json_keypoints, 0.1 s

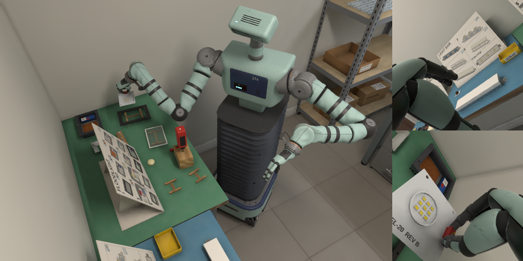R 326 -601 209, -33 -26 -91, 65 -76 -2, 3, tips 11 29 104, 13 51 105, 6 38 53. L 464 266 209, 44 -12 -89, -86 23 -45, 81, tips 13 10 103, 18 -89 104, 3 -89 105. Base. Camera 1186 393 1165, -59 -38 -71, -51 86 -4
{"right": {"points": [365.4, -569.7, 317.8, 318.6, -592.8, 209.1, 333.4, -609.9, 208.7], "thumb": [11.4, 29.2, 104.4], "index": [13.0, 51.1, 105.4], "middle": [5.6, 37.7, 52.7]}, "left": {"points": [412.2, 280.8, 316.3, 421.1, 277.4, 186.6, 507.8, 254.4, 232.1], "thumb": [12.8, 10.3, 103.3], "index": [17.8, -89.0, 104.3], "middle": [3.4, -89.5, 105.3]}, "base": [0.0, 0.0, 0.000]}

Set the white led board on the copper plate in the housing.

{"right": {"points": [364.5, -570.4, 317.9, 318.7, -594.5, 209.2, 331.7, -609.7, 208.9], "thumb": [15.3, 57.9, 90.5], "index": [19.0, 22.9, 91.2]}, "left": {"points": [411.3, 280.0, 317.2, 420.5, 276.5, 187.4, 507.1, 253.5, 233.1], "thumb": [12.7, 10.2, 103.3]}, "base": [29.3, -39.1, -0.051]}
